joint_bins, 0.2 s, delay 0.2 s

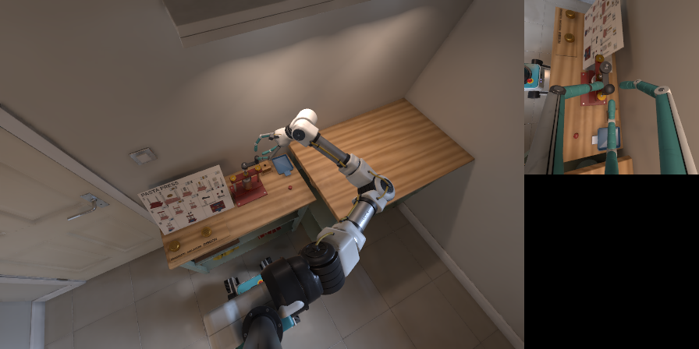R joints 43 69 -29 114 98 -76 65, 570 -287 370, 30 54 -78, 87 -49 -1, 37, tips 0 -25 200, 21 12 199, -22 13 199. Torso joints 465. Camera 36 -41 1212, 44 -21 -87, -44 -90 0

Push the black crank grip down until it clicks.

149 107 106 117 114 95 140 54 128 128 128 128 128 128 128 128 128 128
